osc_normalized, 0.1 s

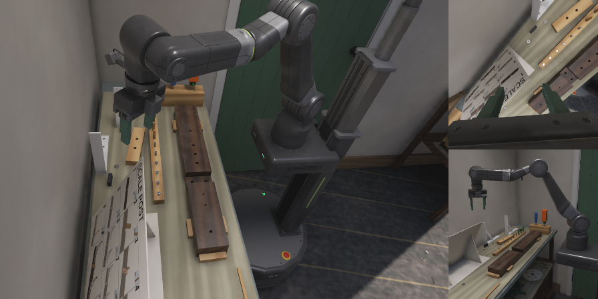R 648 273 372, 9 -2 -100, -68 -73 -5, 66. Base. Camera 645 829 871, -27 -67 -69, -96 21 17

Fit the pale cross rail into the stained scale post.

[-0.013, -0.071, 0.006, 0.003, 0.007, -0.124, -0.19, 0.000, 0.000, 0.000]
